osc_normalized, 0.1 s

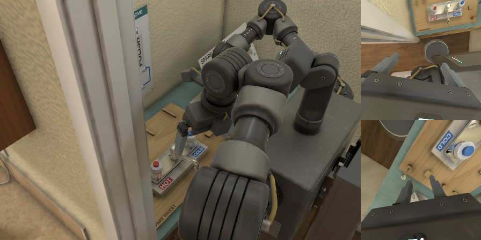R 438 -212 161, 0 1 -100, 64 77 0, 45. L 196 243 553, 21 2 -98, -36 -93 -10, 110. Base. Camera -109 684 1129, 46 -55 -69, -77 -64 0

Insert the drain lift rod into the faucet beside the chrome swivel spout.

[-0.010, -0.006, 0.005, 0.002, 0.000, -0.098, 0.18, 0.000, 0.000, 0.000, 0.000, 0.000, 0.000, -1.00, 0.000, 0.000, 0.000]
